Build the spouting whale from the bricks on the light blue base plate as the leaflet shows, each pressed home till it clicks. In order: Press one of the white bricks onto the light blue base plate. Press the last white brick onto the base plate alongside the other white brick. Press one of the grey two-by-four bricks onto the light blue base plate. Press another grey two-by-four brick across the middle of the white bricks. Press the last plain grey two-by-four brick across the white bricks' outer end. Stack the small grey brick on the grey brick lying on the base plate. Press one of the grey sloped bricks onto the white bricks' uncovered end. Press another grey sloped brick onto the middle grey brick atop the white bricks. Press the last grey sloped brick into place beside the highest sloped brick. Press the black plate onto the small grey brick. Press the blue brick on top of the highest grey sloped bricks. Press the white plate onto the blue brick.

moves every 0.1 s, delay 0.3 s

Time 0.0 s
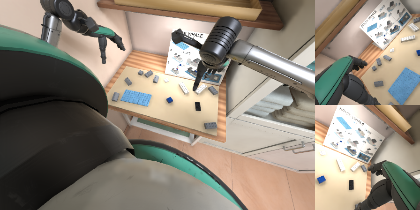C559 R541579329500600500556500583096t515488623i521606624m504606625r487607622l472604602e595541255 L448578366500600500444500417096t515512623i521394624m504394625r487393622l472396602e404577285

hold
B500495499
B501484497
B501469495
B502457493
B502451492
B502451492
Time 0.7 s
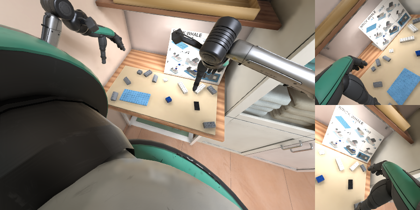C559 R542579328501600500556500583096t515488623i521606624m504606625r487607622l472604602e596541255 L449579366500600500444500417096t515512623i521394624m504394625r487393622l472396602e405577285

B502458493
B501471495
B500488498
R493500504 L493503504
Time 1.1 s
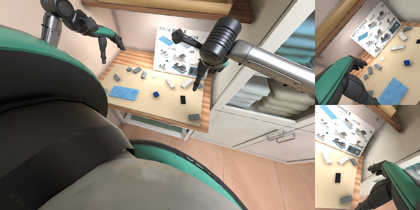C558 R541579329500600500556500583096t515488623i521606624m504606625r487607622l472604602e591541258 L448578366499600501444500417096t515512623i521394624m504394625r487393622l472396602e400577287

hold
hold
hold
hold
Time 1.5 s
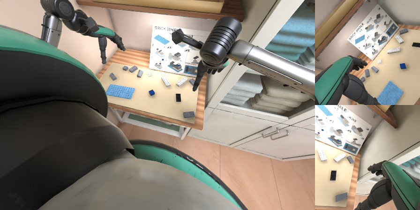C559 R541579329500600500556500583096t515488623i521606624m504606625r487607622l472604602e595541255 L448578366500600500444500417096t515512623i521394624m504394625r487393622l472396602e404577285

hold
hold
hold
hold
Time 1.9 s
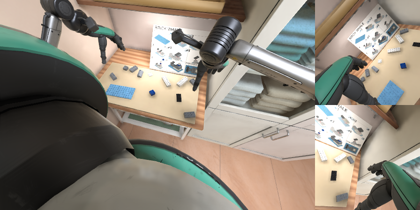C559 R541579329500600500556500583096t515488623i521606624m504606625r487607622l472604602e594541256 L448578366500600500444500417096t515512623i521394624m504394625r487393622l472396602e403577286

hold
R501501499 L501500499
R501505499e502497501 L501505499e502507501
R500512500e503498502 L500512500e504516502
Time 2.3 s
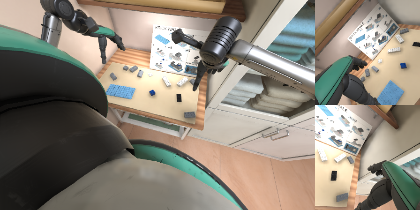C559 R541579329500600500556500583096t515488623i521606624m504606625r487607622l472604602e595541255 L449578366500600500444500417096t515512623i521394624m504394625r487393622l472396602e404577285

R500519501e504505502 L500519500e505524503
R500523501e503511503 L500523501e505526502
R501527501e503514503 L500528501e505528499
R501526500e503515503 L500526500e504526499
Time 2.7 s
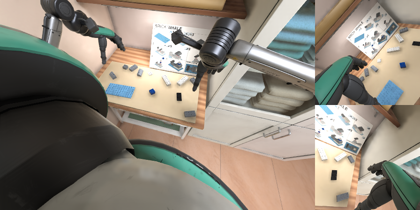C559 R541580328500600500556500583096t515488623i521606624m504606625r487607622l472604602e595537255 L448579366500600500444500417096t515512623i521394624m504394625r487393622l472396602e404577285

R500523499e503516503 L501522499e503525501
R500520500e503517504 L500520500e503524503
R500522500e503518504 L500523500e504525502
R500522500e503518504 L500523500e503524502
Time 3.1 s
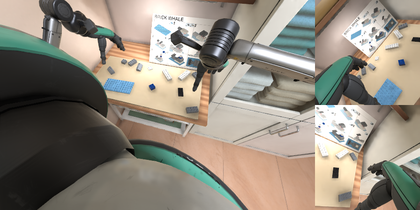C560 R540581327500600500556500583096t515488623i521606624m504606625r487607622l472604602e595532255 L447580364500600500444500417096t515512623i521394624m504394625r487393622l472396602e405578283

R500521500e503518504 L500522500e503524502
R500522500e503519505 L500521500e504524502
R500521500e503518505 L500520500e504523503
R500521500e503518505 L500521500e503524502
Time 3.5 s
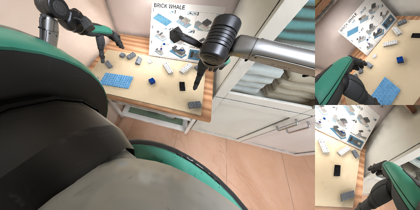C561 R538580325500600500556500583096t515488623i521606624m504606625r487607622l472604602e595529254 L445579362500600500444500417096t515512623i521394624m504394625r487393622l472396602e405579281

R500521500e503518505 L500522500e504525502
R500521500e503517506 L500522499e504525502
R500517500e503515506 L500517499e504524504
R499511499e503511505 L500511499e503520506
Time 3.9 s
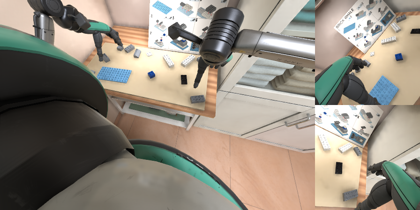C562 R536579322500600500556500583096t515488623i521606624m504606625r487607622l472604602e594527254 L443578359500600500444500417096t515512623i521394624m504394625r487393622l472396602e404579278

Re501502503 Le502511505
hold
hold
hold
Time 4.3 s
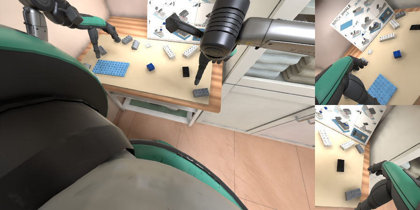C564 R534575319500600500556500583096t515488623i521606624m504606625r487607622l472604602e593523253 L441574356500600500444500417096t515512623i521394624m504394625r487393622l472396602e404579276

hold
hold
hold
Li501500500m501500500r500516501l500505502
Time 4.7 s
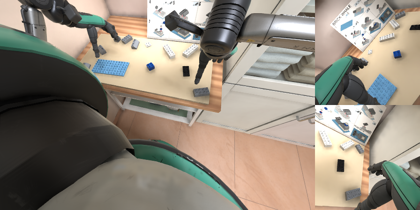C564 R534575319500600500556500583096t515488623i521606624m504606625r487607622l472604602e593523253 L441574356500600500444500417096t515512623i521394624m504394625r487393622l472396602e404580277

Li502500500r500543492l502529507
Li502500500m502500500r502562465l506558491
Lr503547448l507558463
Ll505532455
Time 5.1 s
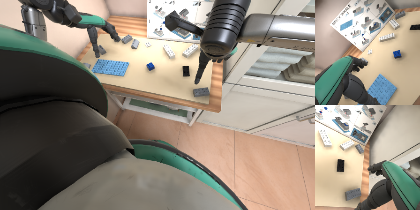C564 R534575319500600500556500583096t515488623i521606624m504606625r487607622l472604602e593523253 L441574356500600500444500417096t515512623i522395624m504394625r487404623l472400604e404580277

Ll501507468
Ll500500490
Lt500499500i500505501m500502500r500499496l500499495
L509504504500502500500t500493501i500510501m500507500r500499496
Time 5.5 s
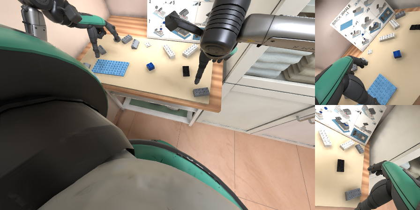C564 R534575319500600500556500583096t515488623i521606624m504606625r487607622l472604602e593523253 L441574356500600500444500417096t515512623i523394624m506394625r490460572l479462568e404580277

L521508509500505500500t500489501i501514501m500512500
L533512515500509500500t500485501i501512500m500512500
L542514520500511500500t500487500i500511500m500512500
L547517522500512500500t500488500i500509500m500512500
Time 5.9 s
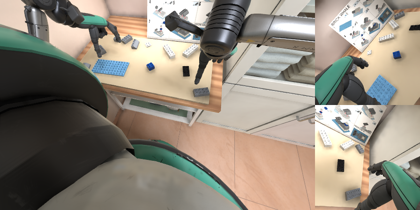C564 R534575319500600500556500583096t515488623i521606624m504606625r487607622l472604602e593523253 L444575357500600500442500418092t515508624i523403626m506399625r490460567l478461560e404579278

L548518522501512500500t500494500i500505500m500510500
L548517522501512499500t500495500i500503500m500505500
L548517522501512499500t500497500m500501500
L549517522501512499500t500489499i499506499m500503499r500500498l501500498
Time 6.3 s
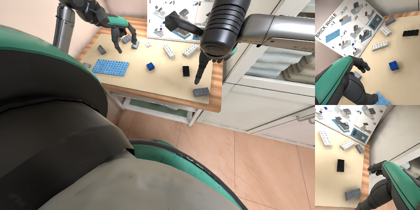C564 R534575319500600500556500583096t515488623i521606624m504606625r487607622l472604602e593523253 L461582365499600499430499428061t515491624i524417626m506415625r490460566l478461560e405576287

L549517522501512499500t499500500i500501500m500501500r499500500l501500500
L549517522501512499500t500501500e535502529
L549517522501512499500r500500501l500500501e541505526
L546518520501511499500
